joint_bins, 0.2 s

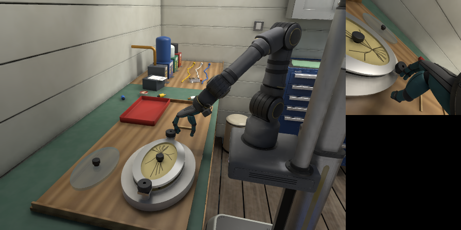R joints -47 -13 -4 137 -48 42 86, 350 165 95, 0 0 -100, 98 -18 0, 41, tips 13 11 105, 18 64 105, 4 65 105. Torso joints 526. Base. Camera 214 905 516, 22 -88 -42, -97 -25 1

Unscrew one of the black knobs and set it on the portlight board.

133 140 121 116 129 121 118 139 128 128 128 128 128 128 127 130 128 128 128 128 128
